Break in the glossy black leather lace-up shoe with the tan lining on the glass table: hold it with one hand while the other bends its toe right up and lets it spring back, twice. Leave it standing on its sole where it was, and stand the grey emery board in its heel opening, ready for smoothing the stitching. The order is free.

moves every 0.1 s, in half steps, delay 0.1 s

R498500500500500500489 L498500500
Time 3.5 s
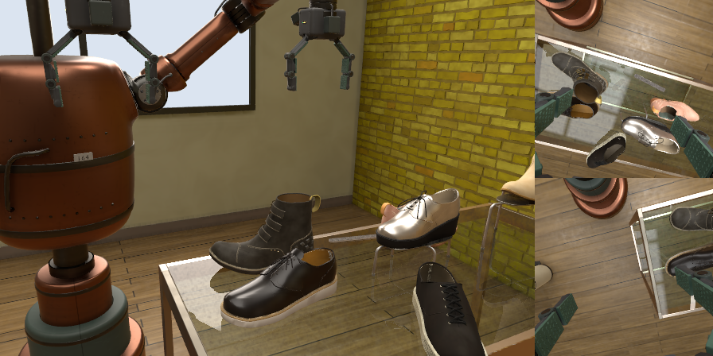C515 R429522430500600500590500544138e344471424 L530520505500600500590500544138e481469577

R502508498502504498500 L496510500498504500500
R508522496506512498474 L492530500492512500500
R516538492512522494500 L488554498486522500500
R522552490516530492470 L484574494482530500497e503532552
R524558490520536490500 L480584488482538500500
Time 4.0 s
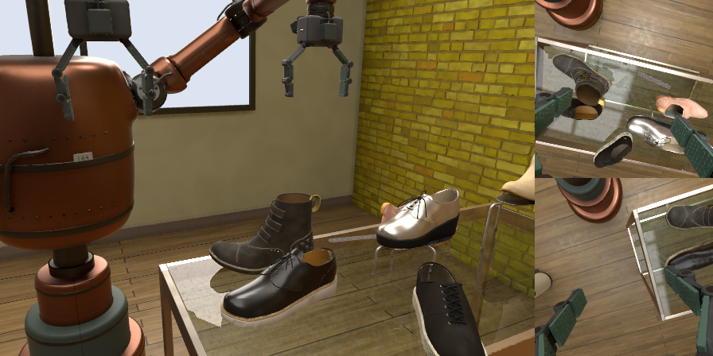C515 R431526430502600504593497537111e344473423 L529526505500600495593502537137e482473582

R524562488522538490472 L474586482482540498500
R522562486522540490500 L472582470484544496500
R526562486522540490474 L474578458484544496497
R526562488522540490500 L477574444488546494500
R528564488522538488474 L477570430492546494500
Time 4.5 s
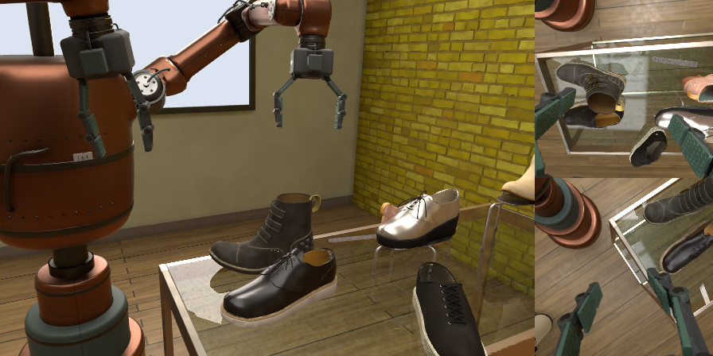C515 R437539427512598518599487507067e343483416 L524544499498599483600503506132e481476588

R526564488522538488500 L475562414498546492500
R526564486522540488473 L475554402500546492497
R526562486522540490500 L477550392504544492500e603674415
R528564486522540490474e478548478 L479546384506544492500e591674385
R526562488522540490500 L477544378510544490500e569646357
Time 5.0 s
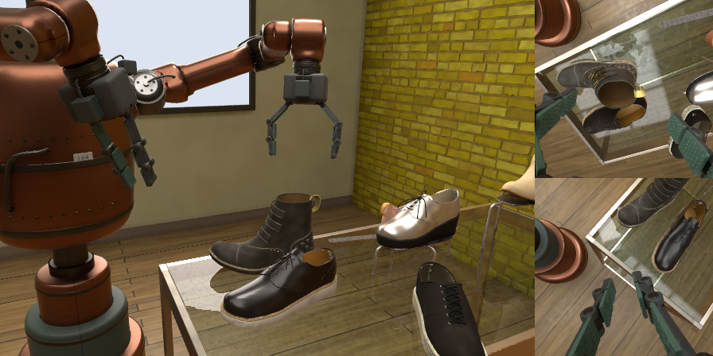C515 R443553424526592528595481476025e339495409 L520557480497599483596498472129e498499580

R524562486522540488479 L475542374512544490500
R522562486522540488500 L475546378514544490500
R524562486522540488500 L479550382514544492496
R528562486522540490500 L483558392514544494500e499548362
R528562488522540490500 L487566404512544496495e491534382
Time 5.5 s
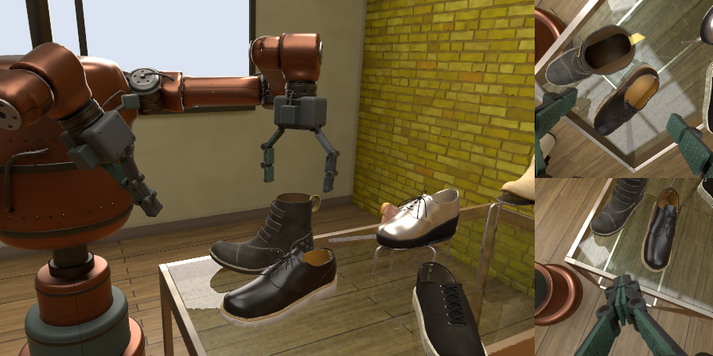C515 R448567422542585533582480446000e334506405 L515567454499600493581497442128e508525547

R526562486520540490500 L489572424510544496500e489522412
R526562486520540488500 L493574446506542496500
R526562486520540488500 L496574470502536496500
R526564488522540488500 L498568488500528498500
R526562486522540490500 L500552496500518500500
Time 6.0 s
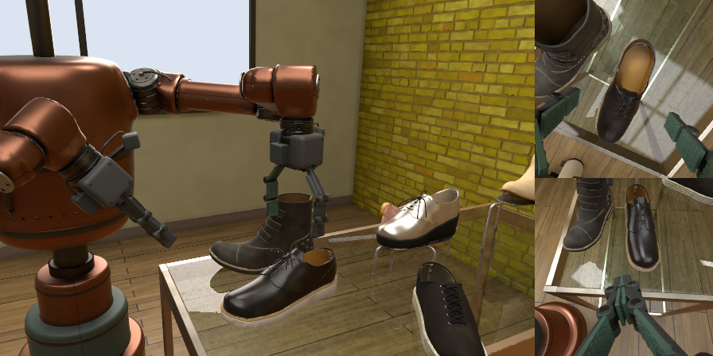C515 R454580419557576531561486422000e331518403 L513582439500600500560500420124e506531527

R526562486522540490500
R524560488520538490500 L500508500
R522556488520536490500
R520548490516530492500
R518542492514524492500
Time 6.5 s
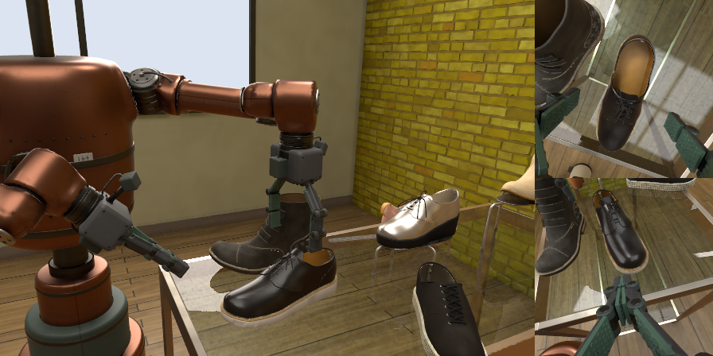C515 R460593416570567524536496407000e329530402 L513587439500600500555500416124e505534527

R512530494508516496500
hold
hold
hold
hold
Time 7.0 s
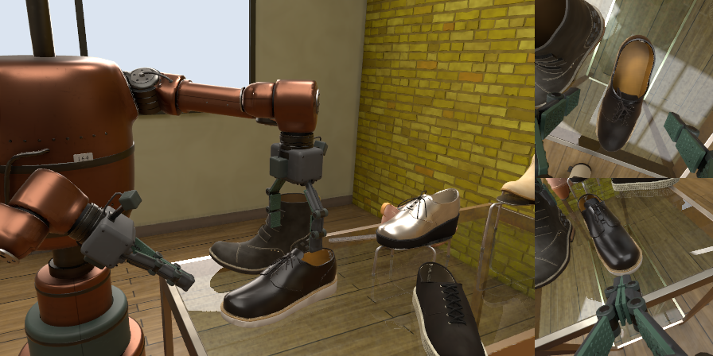C515 R462598415573565521527500404000e329535402 L513587439500600500555500417124e505534527

hold
L500522500500500500490
L500548500
L502584498500498500500
L504602496
R500500500 L502604496
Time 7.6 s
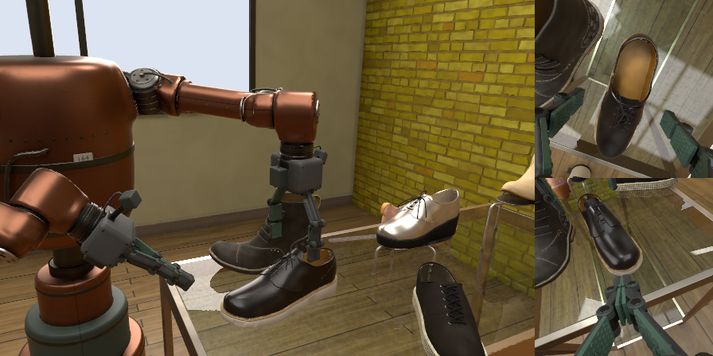C515 R462598415573565521527500404000e329534402 L513593439500600500555500417114e505537528

L502592498498500500484
L500570498
L500550500
L500526498
L500510500500500498500
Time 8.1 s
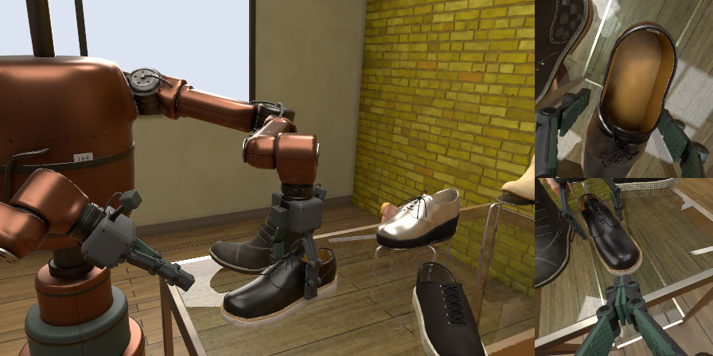C515 R462598415573565521527500404000e329535402 L514612438499600500556500417098e504546528

L500502500
L498500500500500500460
L500500500500500500460
L500500500500500500460
L500498502500500500460
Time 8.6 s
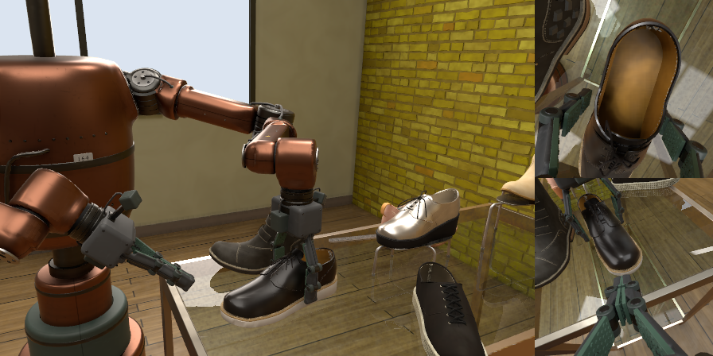C515 R462598415573565521527500404000e329535403 L514614438500600500556500417094e504546528

L498498502500500500460
L498498500500500500490
L498498500500500500490
L498498500500500500490
hold
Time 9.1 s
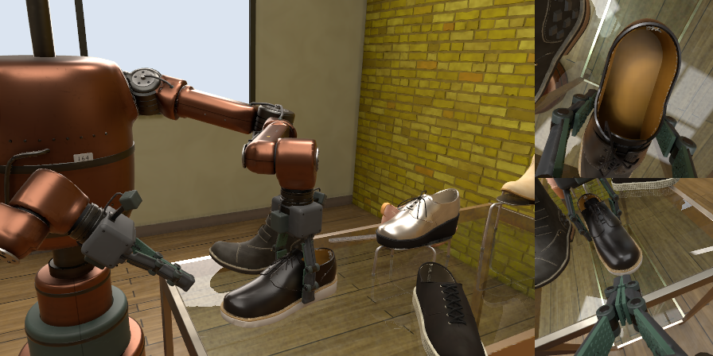C515 R462598415573565521527500404000e329535403 L514614438500600500556500417080e504546528

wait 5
L498496500
hold
hold
R500500498 L500492502496500504500
L502486502494500508500
R502500496 L506478506488500518500
R502500496 L510470508484500526500
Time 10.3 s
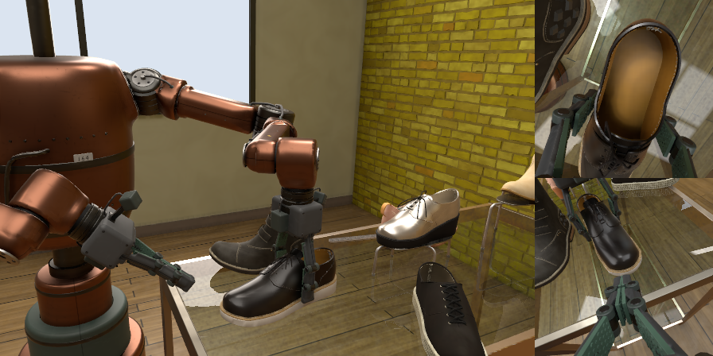C515 R462598414573565521527500404000e329535403 L514613439498600499556500417080e504546529

R504500494 L514464510478500534500
R506502496 L516462512476500536500
R526502504 L518460512476500534500
R546504512 L518464512478500530500
R564506521 L514472510484498524500
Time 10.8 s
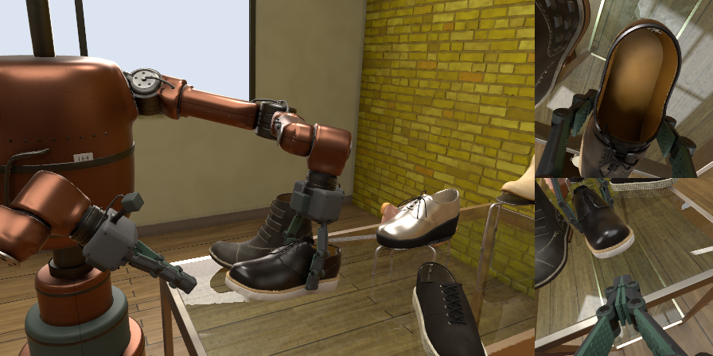C515 R464599413573565521527500404000e330536403 L517607441476596484556500417080e505545537

R570506521 L510484508490498516500
R570508521 L504490504494500510500
R564506519500500498500
R544504514
hold
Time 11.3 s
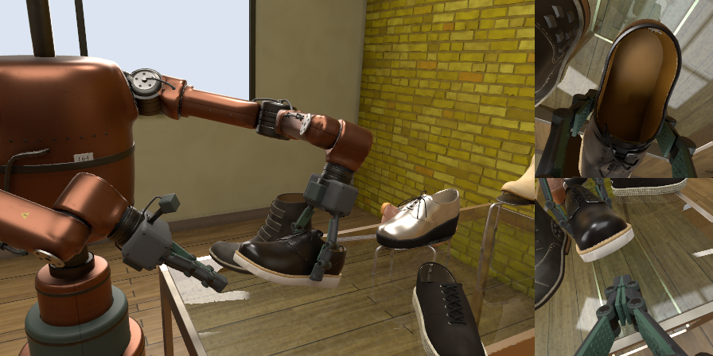C515 R478600417573565522528500404000e345539409 L519603442465591476556500417080e506544540

hold
hold
L498496500
hold
hold
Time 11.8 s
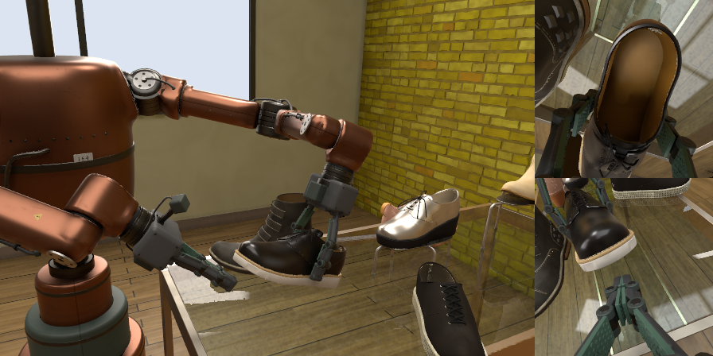C515 R481601418574564521528500404000e347540411 L519603442465591476556500417080e506545540

R506470506
R516442512
R536418524e534434508
R554420539e552436523
R573436553e572452539
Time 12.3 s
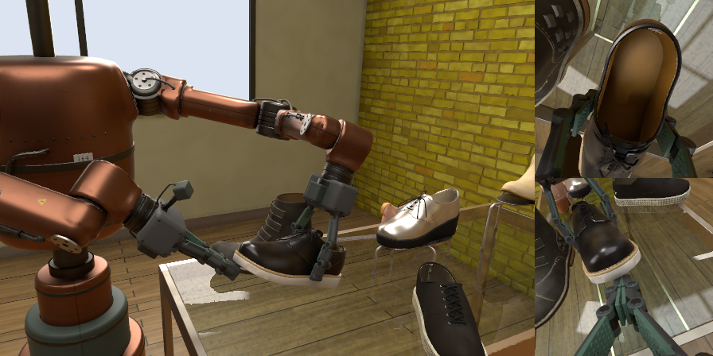C515 R484593420574564521528500404000e349535411 L519603442465591476556500417080e506545539

R587454563e585476553
R595486571e591504565
R595512573 Le500500500
R585534567
R569546559
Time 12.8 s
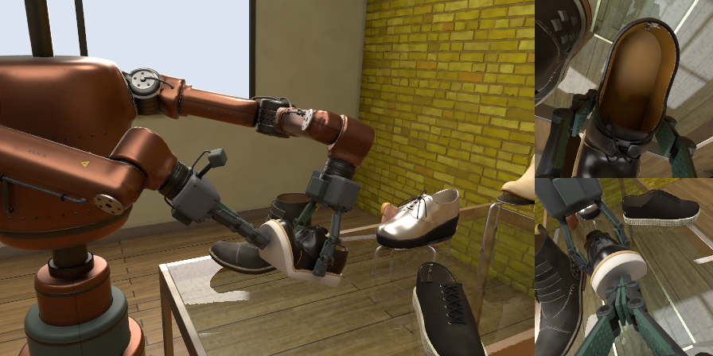C515 R498583428574564521527500404000e363529419 L520601442466591476557500418080e506544539

R550544546
hold
hold
L476504488
hold
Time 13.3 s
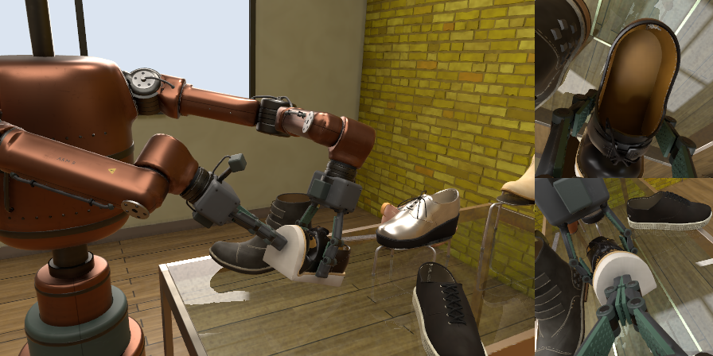C515 R504586433575563521527500404000e369532425 L522603443467592477558500418080e506543540

R520524524
R524528528
R528532530
R528532532
R524530530
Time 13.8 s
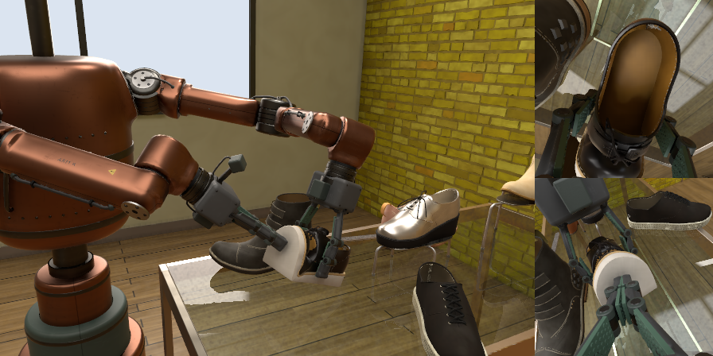C515 R505587433575563521527500404000e370533425 L522603443468592478558500418080e506543540

hold
hold
R494506510
R466486490
R446484475
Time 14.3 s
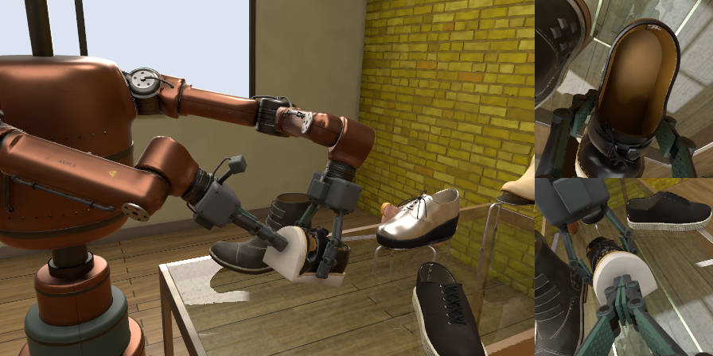C515 R504587433575563521526500404000e369533425 L522603443468592478558500418080e506543540

R446496475
R450506478 L474508486
R452508476
R450518474
R454532474
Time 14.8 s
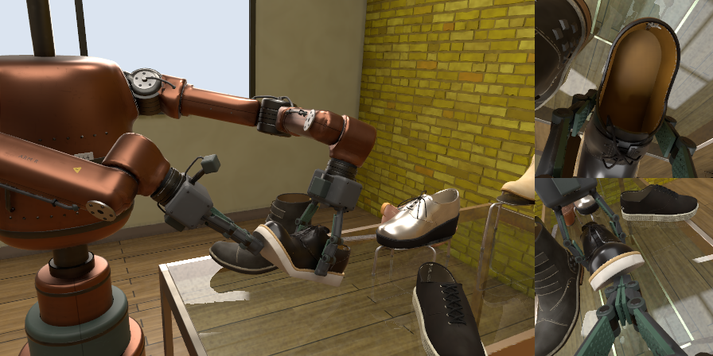C515 R492586425574565520527500404000e357529415 L521601443465591476556500417080e506543540

R456542476
R460548476 L494512498
R466554480 L498508502
R474560484
R484548494 L500498502
